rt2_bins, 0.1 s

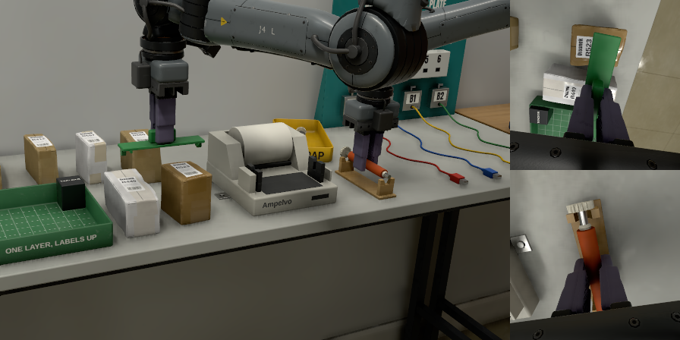R 263 -140 44, 0 0 -100, -41 -91 0, 17. L 416 257 153, 0 0 -100, -91 41 0, 11. Base. Camera -364 1026 510, 57 -74 -35, -78 -62 6

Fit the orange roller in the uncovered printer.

0 128 129 137 128 128 117 255 128 128 128 128 128 128 255 128 128 128
